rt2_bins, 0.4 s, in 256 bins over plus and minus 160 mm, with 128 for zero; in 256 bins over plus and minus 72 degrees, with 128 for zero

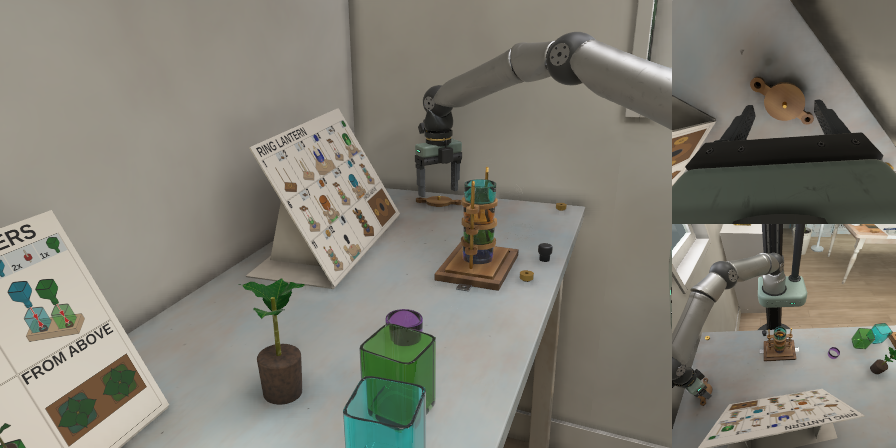R 657 -343 42, 0 0 -100, -65 -76 0, 86. Base. Camera 211 1046 489, 45 -83 -34, -89 -46 -6

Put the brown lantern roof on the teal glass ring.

0 127 128 111 128 128 127 56 128 128 128
